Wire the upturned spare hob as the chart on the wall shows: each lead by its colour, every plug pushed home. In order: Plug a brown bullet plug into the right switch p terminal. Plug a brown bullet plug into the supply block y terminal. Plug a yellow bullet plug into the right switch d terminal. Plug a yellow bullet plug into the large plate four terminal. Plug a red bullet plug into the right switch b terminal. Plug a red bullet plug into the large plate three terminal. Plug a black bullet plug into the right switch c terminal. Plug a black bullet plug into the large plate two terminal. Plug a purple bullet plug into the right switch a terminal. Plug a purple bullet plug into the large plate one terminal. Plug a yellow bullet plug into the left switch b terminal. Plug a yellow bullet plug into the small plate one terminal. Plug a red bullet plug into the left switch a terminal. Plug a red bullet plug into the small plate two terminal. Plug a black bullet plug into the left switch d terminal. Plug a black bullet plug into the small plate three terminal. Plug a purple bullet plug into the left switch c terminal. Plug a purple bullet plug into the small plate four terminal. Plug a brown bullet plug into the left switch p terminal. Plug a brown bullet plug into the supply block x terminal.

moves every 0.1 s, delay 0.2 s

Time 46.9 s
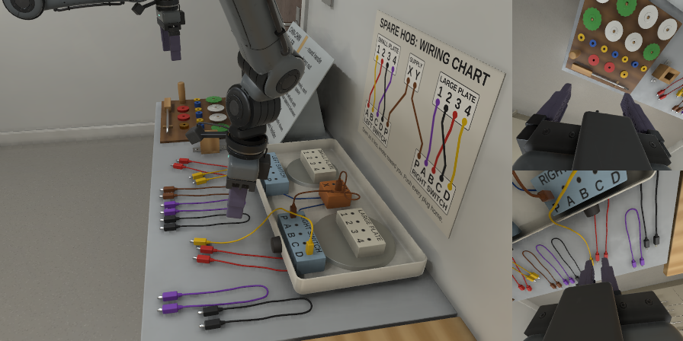C533 R495617400485599502501502400017e491488360 L441593562500600500540500409094e354548537

R486525509503506529500e528545540
R492526505502505525500
R495523503501504516500
R498519502
R500511499500500501500
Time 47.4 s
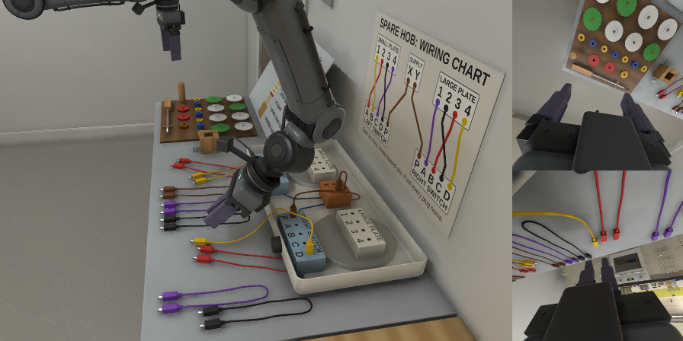C533 R483628407431572510487501401017e506511379 L441593562500600500540500409094e354548537

R500504499
hold
hold
R502505501500498500500
R503510502500496500500
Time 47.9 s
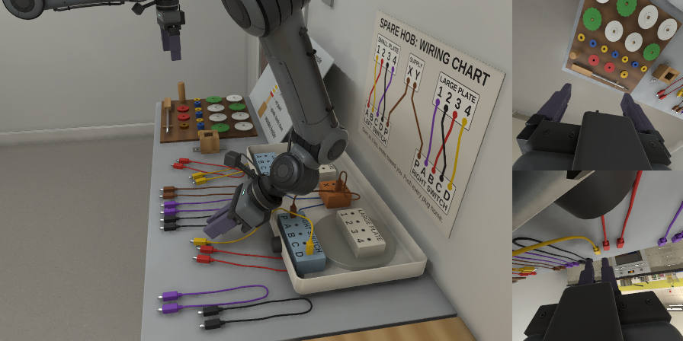C533 R482634408427568511485500401017e507517385 L441593562500600500540500409094e355548537

R502511503500496499500
R500511501500496499500
R497511499500496500500
R494510501
R490506501
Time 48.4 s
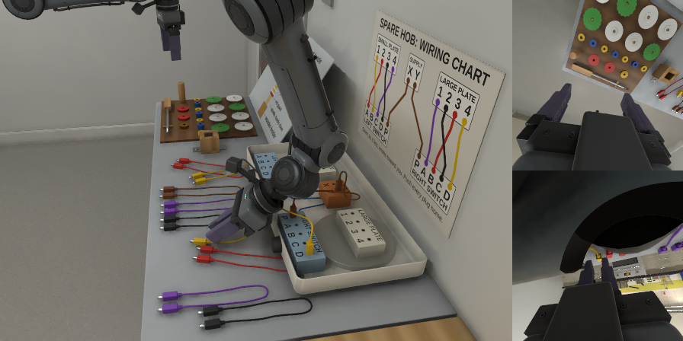C533 R483638408427568507491501400017e508521390 L441593562500600500540500409094e355548537

R489502500
R491501500
R491501501
R494500501
hold
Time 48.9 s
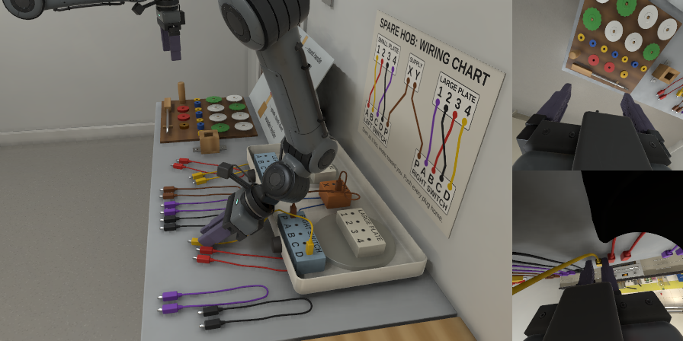C533 R478641409427568505493501400017e507523390 L441593562500600500540500409094e355548537

R501500500499500500500
R500500500499500500483
hold
hold
hold
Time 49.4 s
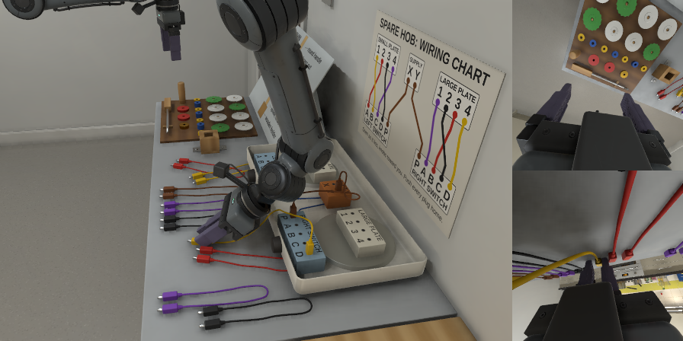C533 R477641409427568505493500400017e506523390 L441593562500600500540500409094e355548537

hold
hold
hold
hold
hold
